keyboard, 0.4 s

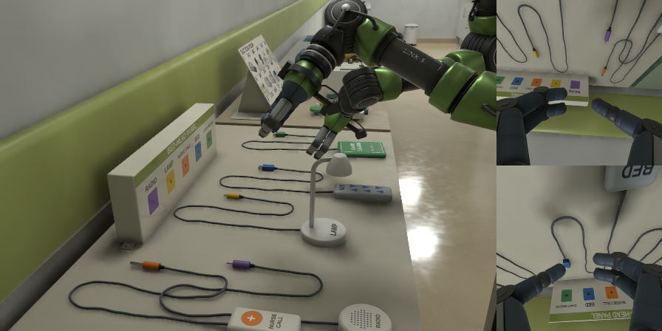R 156 440 1113, -50 86 13, -25 0 -97, 36, tips 0 -27 129, 12 26 131, -12 26 131. L 22 273 802, -57 81 16, -28 0 -96, 32, tips 0 25 130, 12 -24 131, -12 -24 131. Base. Camera 523, -1 39 92, 100 3 0

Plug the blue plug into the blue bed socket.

R> w1 B 79 -45 0.9
